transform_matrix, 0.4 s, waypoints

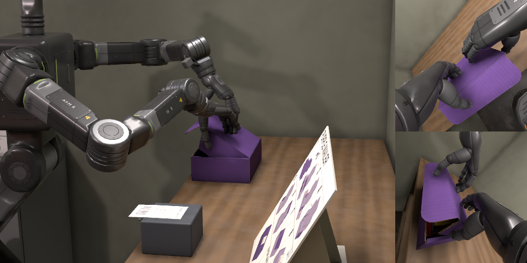R 514 19 975, 19 23 -95, 60 74 30, 75, tips 15 2 124, 21 92 125, 4 92 125, -12 92 122, -28 94 107. L 502 129 1004, -18 6 -98, -93 30 19, 76, tips 15 -1 124, 21 -92 126, 4 -93 125, -12 -92 122, -27 -93 108. Base. Camera 575 -1742 1398, -7 97 -22, 100 6 -2
right matrix: -0.778 0.600 0.185 0.514 0.628 0.743 0.233 0.019 0.002 0.298 -0.955 0.975; gripper: 0.075; thumb: 0.015 0.002 0.124; index: 0.021 0.092 0.125; middle: 0.004 0.092 0.125; ring: -0.012 0.092 0.122; little: -0.028 0.094 0.107
left matrix: -0.309 -0.933 -0.183 0.502 -0.951 0.303 0.059 0.129 0.000 0.192 -0.981 1.004; gripper: 0.076; thumb: 0.015 -0.001 0.124; index: 0.021 -0.092 0.126; middle: 0.004 -0.093 0.125; ring: -0.012 -0.092 0.122; little: -0.027 -0.093 0.108
base: 0.000 0.000 0.000

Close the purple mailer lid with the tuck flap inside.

right matrix: -0.779 0.599 0.184 0.514 0.627 0.744 0.230 0.019 0.001 0.295 -0.955 0.975; gripper: 0.074; thumb: 0.015 0.001 0.124; index: 0.021 0.088 0.126; ring: -0.012 0.093 0.122; little: -0.027 0.094 0.108
left matrix: -0.310 -0.950 -0.045 0.503 -0.951 0.309 0.011 0.128 0.003 0.046 -0.999 0.997; gripper: 0.062; thumb: 0.015 -0.010 0.124; index: 0.021 -0.086 0.126; middle: 0.004 -0.090 0.125; ring: -0.012 -0.087 0.122; little: -0.027 -0.088 0.109
